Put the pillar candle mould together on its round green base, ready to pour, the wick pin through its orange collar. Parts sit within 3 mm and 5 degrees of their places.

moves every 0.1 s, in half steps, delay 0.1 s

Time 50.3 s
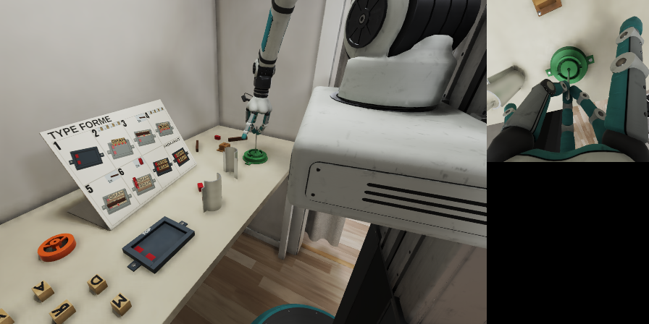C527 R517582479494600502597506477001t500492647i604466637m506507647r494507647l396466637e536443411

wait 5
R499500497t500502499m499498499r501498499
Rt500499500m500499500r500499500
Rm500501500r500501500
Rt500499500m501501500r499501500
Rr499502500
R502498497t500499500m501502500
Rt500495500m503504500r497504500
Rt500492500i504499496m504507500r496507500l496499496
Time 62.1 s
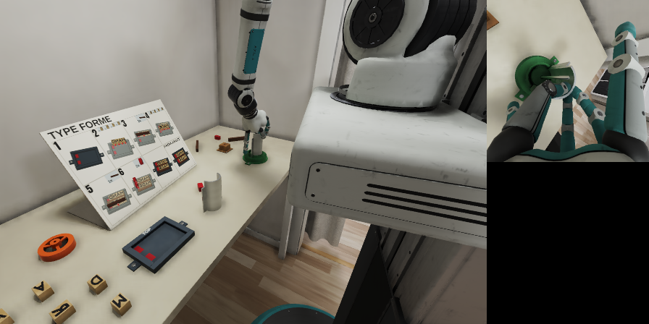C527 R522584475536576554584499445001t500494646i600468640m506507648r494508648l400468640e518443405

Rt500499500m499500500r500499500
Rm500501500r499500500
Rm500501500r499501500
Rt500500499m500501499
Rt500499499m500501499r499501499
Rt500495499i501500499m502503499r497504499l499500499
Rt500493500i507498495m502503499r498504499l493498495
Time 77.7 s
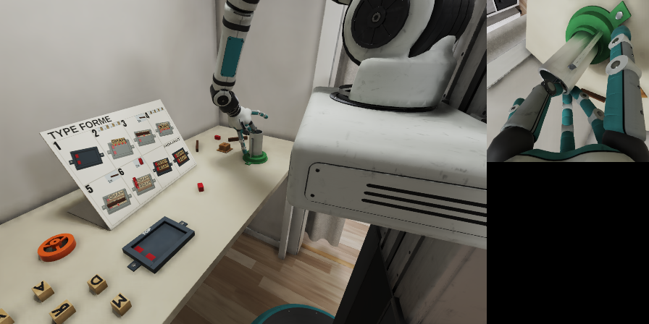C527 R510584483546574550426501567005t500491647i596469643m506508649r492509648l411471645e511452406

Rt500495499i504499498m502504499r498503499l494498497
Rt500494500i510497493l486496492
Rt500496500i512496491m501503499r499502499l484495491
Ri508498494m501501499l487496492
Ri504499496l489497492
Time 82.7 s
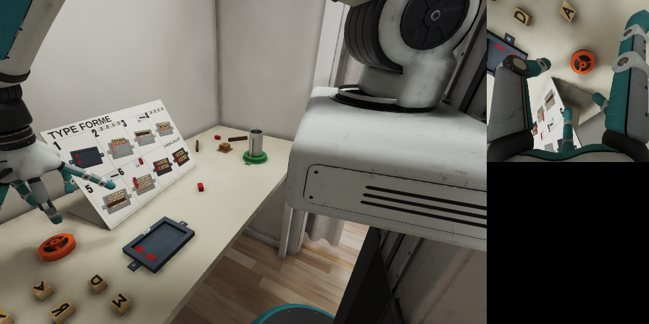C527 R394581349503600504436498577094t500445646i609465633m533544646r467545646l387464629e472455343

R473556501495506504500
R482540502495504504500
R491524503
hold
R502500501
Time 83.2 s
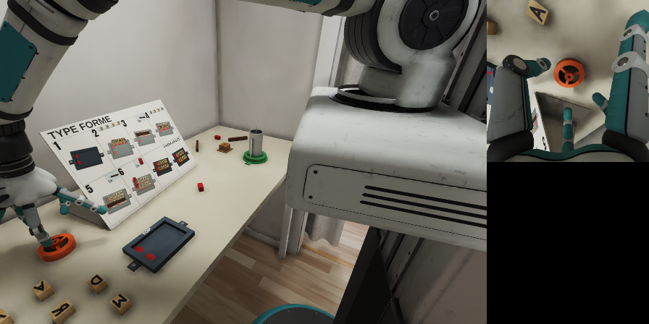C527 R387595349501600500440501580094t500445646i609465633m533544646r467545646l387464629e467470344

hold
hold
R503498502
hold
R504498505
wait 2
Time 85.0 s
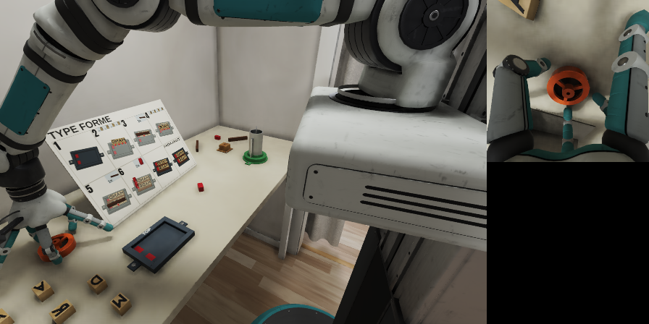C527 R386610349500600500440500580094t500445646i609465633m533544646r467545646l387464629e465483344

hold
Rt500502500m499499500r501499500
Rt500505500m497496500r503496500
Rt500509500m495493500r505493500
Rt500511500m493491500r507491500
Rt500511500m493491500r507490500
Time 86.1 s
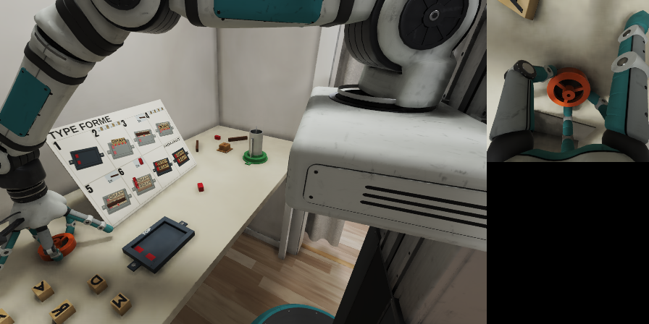C527 R386611349500600500440500580068t500459646i608465634m525535646r475534647l389464631e465483344

Rt500511496i496501503m493491497r506492497l506502505
R503488499t500511497i497501502l506502505
R504476501l506502504
R502464501m494491497l506502504
R502460501i502499499l506502504
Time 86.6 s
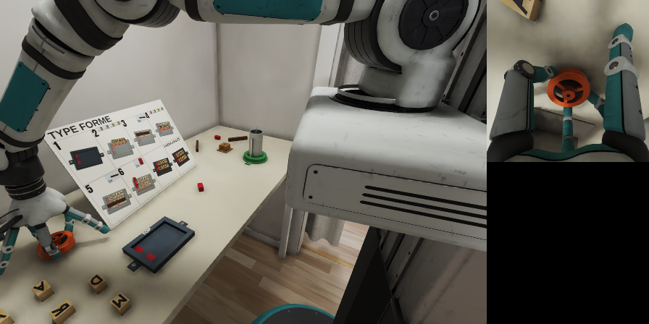C527 R386608349500600500440500580066t500459646i597468642m524534646r476533646l398467638e465481344

R502462501l507502504
R502470501l507502504
R503484502i501500499l507502504
R503492502l506502503
Ri499501501
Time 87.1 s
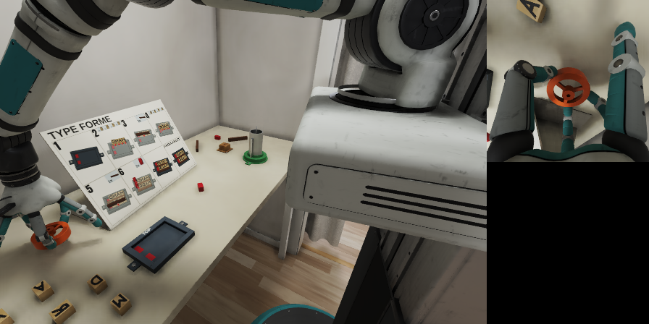C527 R386601349500600500440500580066t500459646i599468640m525534646r476533646l408470644e466474344

Ri497501502
R506496499500502500500
R521482494i499500500
R541466489
R562448491502502501500i499500500
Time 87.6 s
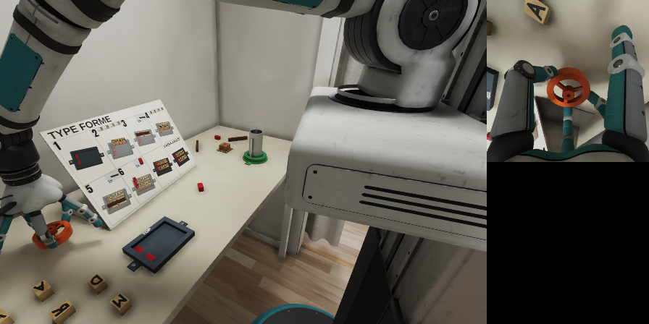C527 R389598348500600500441500581066t500459646i596469642m525534646r476533646l411471645e467472344

R577442496500504500500i497501502
R585440506i495501502
R589444518500504500500
R588448530500504500500
R586452541499504497500i497501502
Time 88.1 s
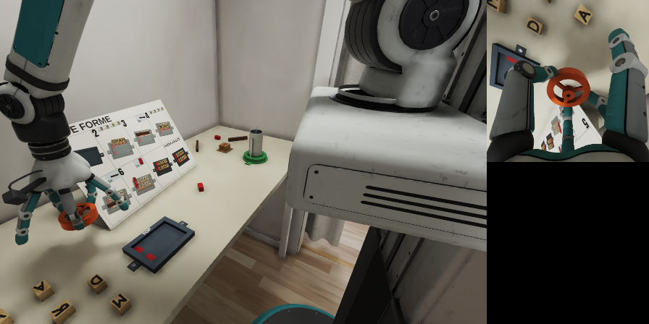C527 R410584349499600500444499583066t500459646i592470644m525534646r476533646l411471645e477446344

R585458549499504497500
R583462555501506498500
R580466560
R578468564500504500500
R575470567498506499500i501500499r506493498
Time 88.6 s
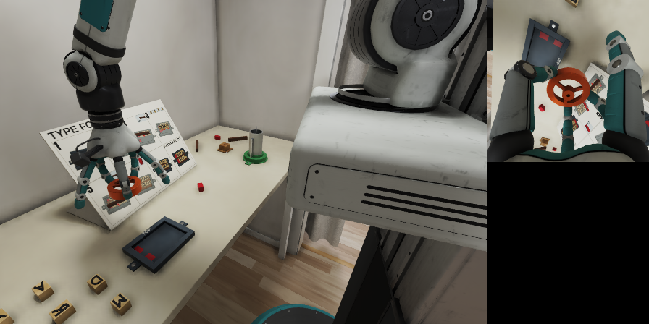C527 R432573364499600500447499585066t500459646i590470645m525534646r476533646l411471645e490429351

R572472572
R572476577501504498500
R572478577501506498500i499501500
R569480577501506498500
R567482580501504498500
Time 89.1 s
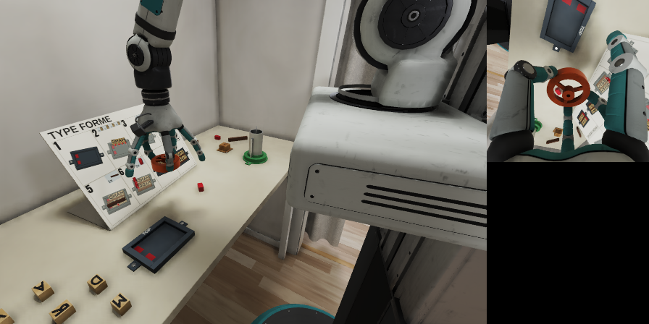C527 R452567384499600500451500587066t500459646i590471645m525534646r476534646l411471645e503420359

R565484582501504498500
R564486584500506500500
R563486583500506500500
R562486584501504498500
R560488586503504499500
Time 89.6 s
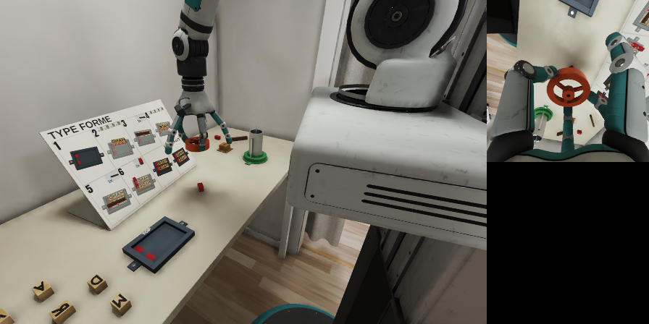C527 R469563406499600499455500589066t500459646i589471645m525534646r476534646l411471645e514417369

R559490585503506499500
R559492585
R558494587501504498500
R558496587500506500500
R557496588500506500500
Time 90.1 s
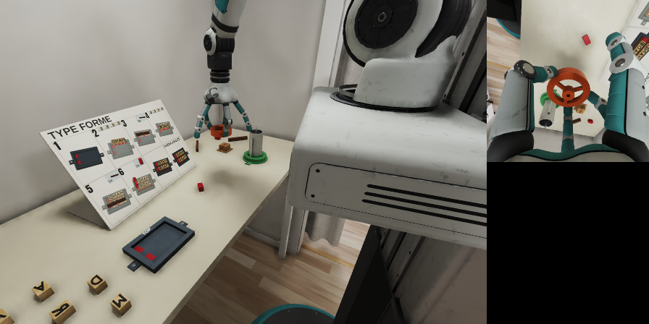C527 R485561430499600500459500591066t500459646i589471645m525534646r476534646l411471645e522418378

R557496588501504498500
R556498585501504498500
R555502587503504499500
R555504587503504499500
R556508585500504500500
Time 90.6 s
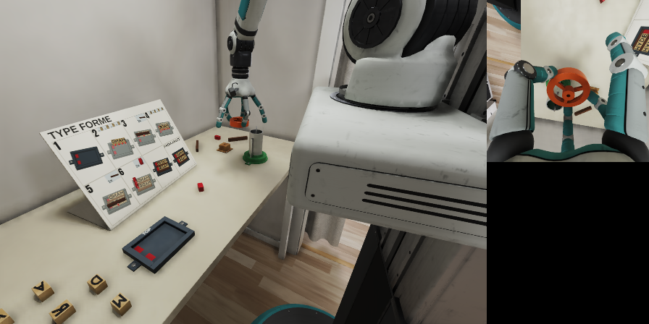C527 R500561454500600500463500593066t500459646i589471645m525534646r476534646l411471645e528423390

R557512584500506500500
R553516579
R548520568503504499500
R539520550
R528518533
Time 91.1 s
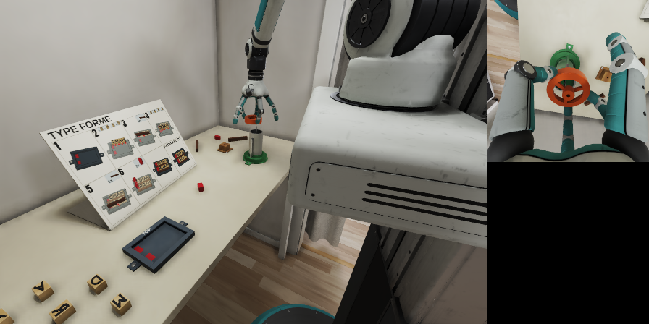C527 R514566476499600499467500594066t500459646i589471645m525534646r476534646l411471645e534433403

R518510517
R508502506
R503500499
hold
R501498498500502500500
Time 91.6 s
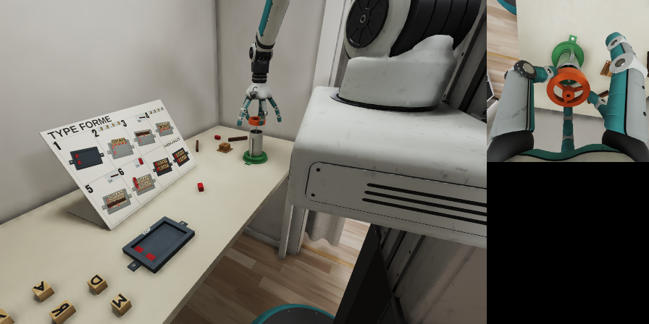C527 R517569479500600500467500594066t500459646i589471645m525534646r476534646l411471645e536437407

hold
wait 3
R501496496
R500496493
hold
R499498494
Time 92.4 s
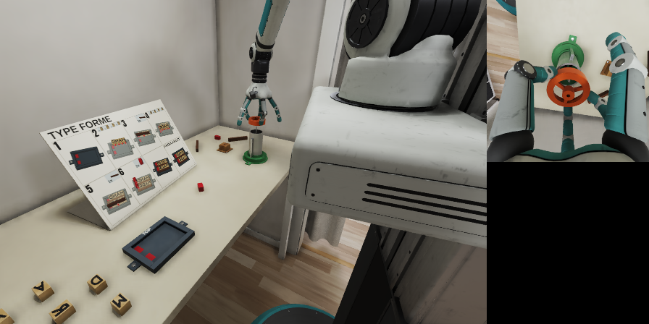C527 R517569479500600500468500595066t500459646i589471645m525534646r476534646l411471645e536437407

R501498496
hold
R502500497
R501508498
R500518500
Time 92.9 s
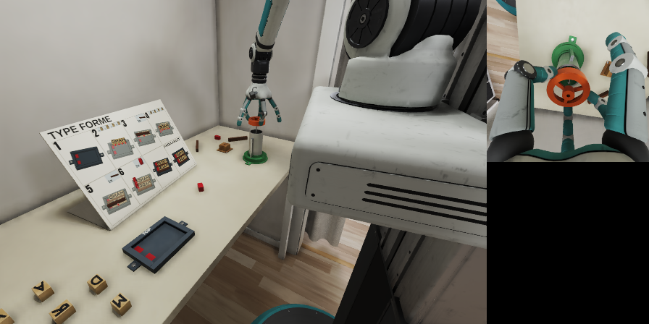C527 R516569479500600500468500595066t500459646i589471645m525534646r476534646l411471645e536437407

R502524501
R503526499r505492498
R502524497
R501518496
R501514496
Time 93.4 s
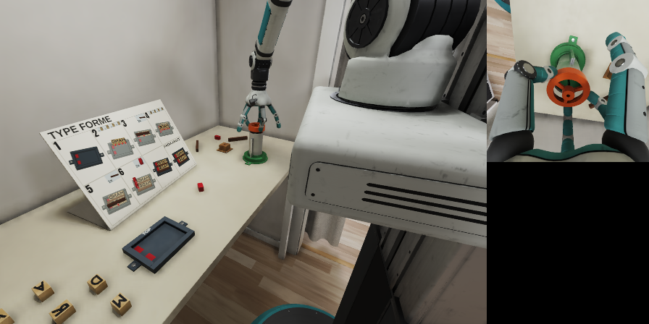C527 R517576479500600500468500595066t500459646i589471645m525534646r476534646l411471645e535441409

R501514496
R502514497
R502514497
R502514497
R501514496
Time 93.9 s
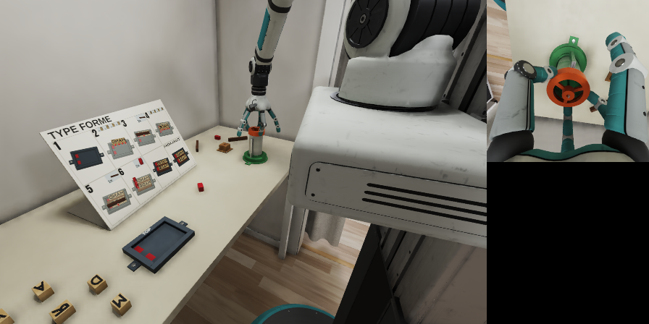C527 R517581479500600500468500595066t500459646i589471645m524534646r476534646l411471645e535443411

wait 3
Rt500508498m496494498r504494498
Rt500503499m499498499r502498499
Rt500499500m500501500r500501500
hold
Rt500499500m500501500r499501500
Rt500499500m501501500
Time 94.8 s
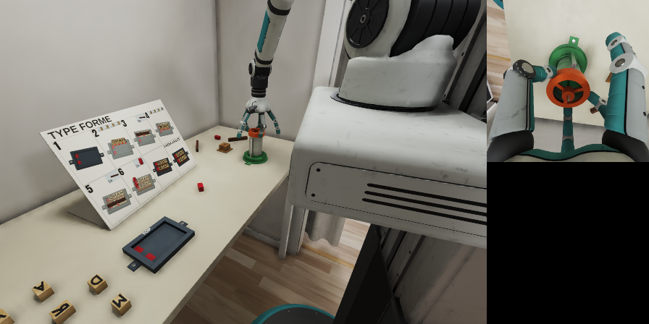C527 R517582479500600500468500595069t500458646i589471645m525535646r475535646l411471645e534445412

Rt500497500m502502500r498502500
Rt500493500i508497496m505505500r496506500l492497496
R501498498t500493500i516495491m504505500l487496492
Ri516495491r497504500l487496492
Ri515495490l487496491
Ri510496492l491497493
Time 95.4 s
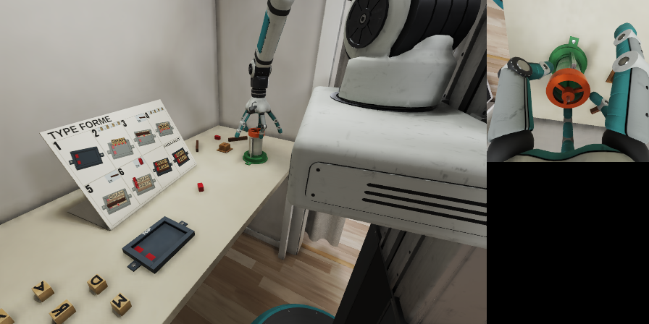C527 R517582479500600500468500595083t500451646i601467638m529540646r471540646l401468639e534445412

R502494497i507498494l493498495
R502480497l495498496
R501464496i502499498l496499497
R499452497l497499497
R501444498
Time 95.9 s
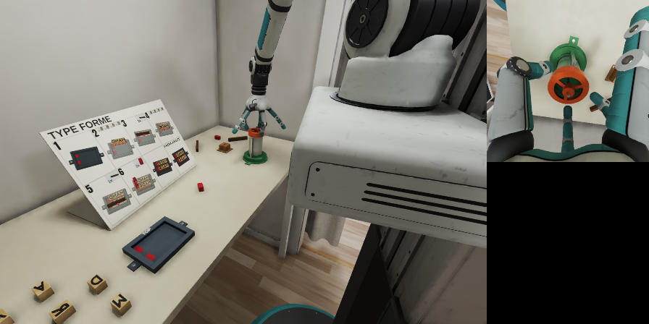C527 R517579479500600500468500595084t500450646i612464630m530541646r470541646l390464631e535442410

R504438493i501500499
R507436483
R512442465
R517450449
R522464442i502499498
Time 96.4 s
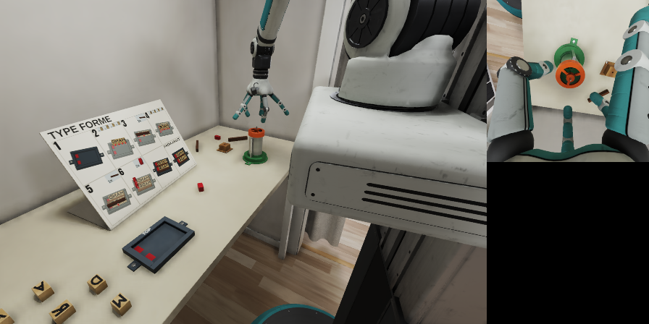C527 R518563475500600500468500595084t500450646i611464631m530541646r470541646l388464629e537431402

R521476444
R516486455
R511492469i501500499
R507496483
hold
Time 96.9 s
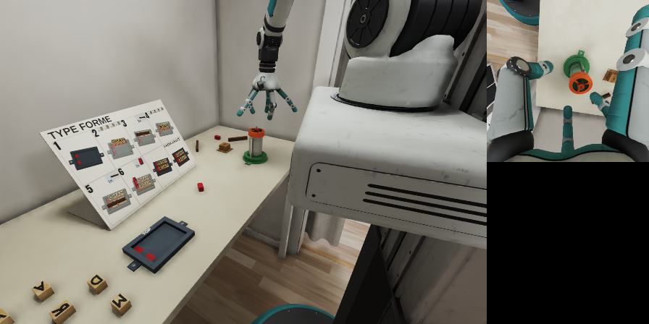C527 R522557463499600500468500595084t500450646i613463629m530541646r470541646l388464629e540422393

hold
hold
hold
hold
hold
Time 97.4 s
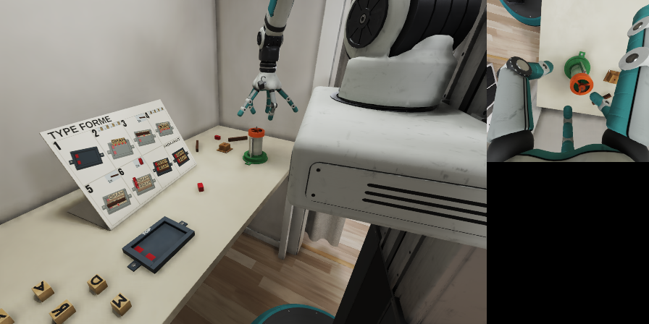C527 R522557462500600500468500595084t500450646i613463629m530541646r470541646l388464629e540422393

hold
hold
hold
hold
hold
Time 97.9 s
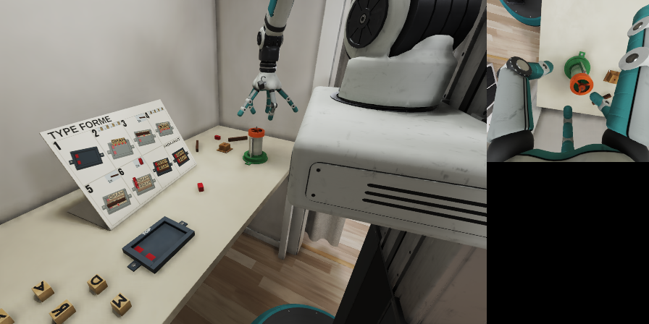C527 R522557462500600500468500595084t500450646i613463629m530541646r470541646l388464629e540422393

done
